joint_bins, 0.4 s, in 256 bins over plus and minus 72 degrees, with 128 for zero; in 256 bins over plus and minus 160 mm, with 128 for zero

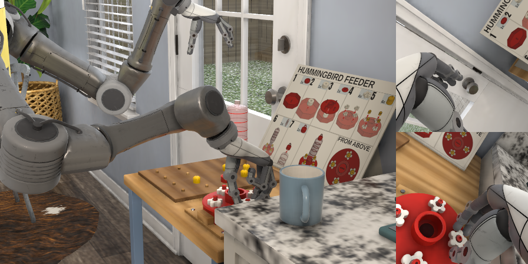R joints 23 64 -30 112 44 -63 39, 630 -401 63, -1 0 -100, 100 9 -1, 26, tips 15 27 134, 26 68 136, 7 69 135, -12 47 60. L joints 54 1 -1 105 -16 -111 -2, 698 212 312, 18 27 -95, -98 3 -18, 104, tips 9 10 133, 25 -112 135, 6 -113 135, -11 -113 131. Torso joints 725. Base. Camera 280 -1519 508, 21 95 -25, 98 -22 -1

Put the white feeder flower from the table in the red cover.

127 127 128 127 127 129 128 27 128 128 128 128 128 128 128 128 128 128 128 128 128 128 128 128 128 128 128 255 128 128 128 128 128 128 128 128 128 128 128 128 128 128 128 128
